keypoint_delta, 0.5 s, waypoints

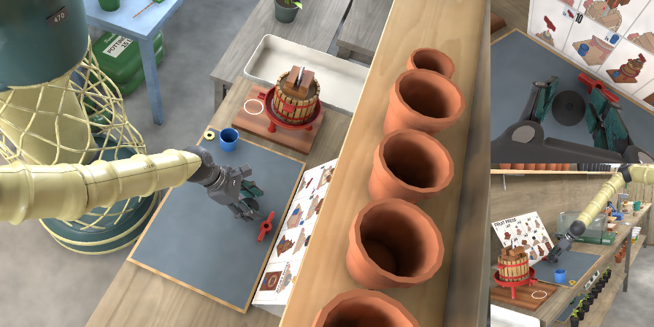R 92 959 478, 65 76 -5, -8 0 -100, 58. Base. Camera 1010, 6 84 53, 100 -8 0

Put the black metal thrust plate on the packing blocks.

R548362618500499490502499510 B500500500
